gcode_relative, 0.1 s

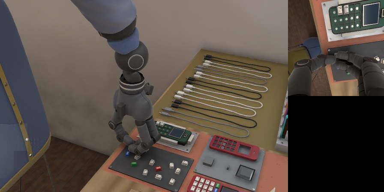R 436 158 6, 0 0 -100, 96 -28 0, 0, tips 0 -12 159, 15 11 161, -15 10 160. Camera 709 -463 573, -31 80 -52, 93 37 1

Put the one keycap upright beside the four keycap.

G91 G1 X0.0 Y0.0 Z0.0 A0.0 B0.0 C0.0 S0.0
M100 (thumb) 0.0 -3.3 -1.0
M100 (index) 0.0 3.3 -0.6
M100 (middle) 0.0 2.7 -1.0
